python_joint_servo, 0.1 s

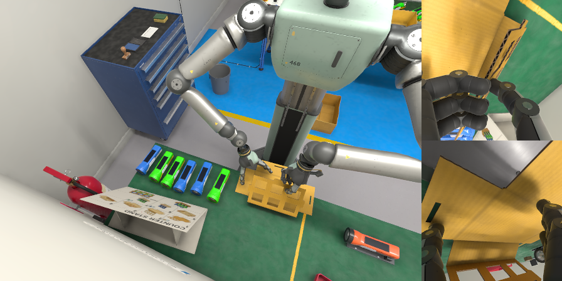R joints 57 43 -123 108 -4 -25 -12, 343 -71 833, 20 49 -85, -76 63 19, 126, tips 0 -74 146, 23 66 150, 0 74 147, -23 74 147. L joints 64 34 -102 121 -66 -49 12, 396 83 947, 32 -12 -94, 87 43 25, 0, tips 0 3 147, 23 -11 109, 0 -11 108, -23 -11 109. Torso joints 918. Base. Camera 808 5 1872, -45 -30 -84, -45 89 -8
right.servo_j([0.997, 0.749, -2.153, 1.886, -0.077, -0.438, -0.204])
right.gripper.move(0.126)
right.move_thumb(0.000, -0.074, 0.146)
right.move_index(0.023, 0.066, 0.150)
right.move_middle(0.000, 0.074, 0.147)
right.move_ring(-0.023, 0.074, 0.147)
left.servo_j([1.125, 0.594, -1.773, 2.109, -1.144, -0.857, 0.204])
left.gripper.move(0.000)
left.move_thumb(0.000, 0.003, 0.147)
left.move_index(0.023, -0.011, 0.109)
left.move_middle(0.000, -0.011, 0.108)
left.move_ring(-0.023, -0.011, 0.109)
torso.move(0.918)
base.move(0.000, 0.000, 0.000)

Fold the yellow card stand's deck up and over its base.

right.servo_j([1.089, 0.721, -2.172, 1.781, -0.283, -0.141, -0.255])
right.gripper.move(0.114)
right.move_thumb(0.000, -0.063, 0.149)
right.move_index(0.023, 0.074, 0.147)
left.servo_j([1.121, 0.586, -1.775, 2.086, -1.137, -0.860, 0.196])
left.move_thumb(0.000, -0.002, 0.145)
left.move_index(0.023, -0.011, 0.108)
left.move_ring(-0.023, -0.009, 0.109)
torso.move(0.917)
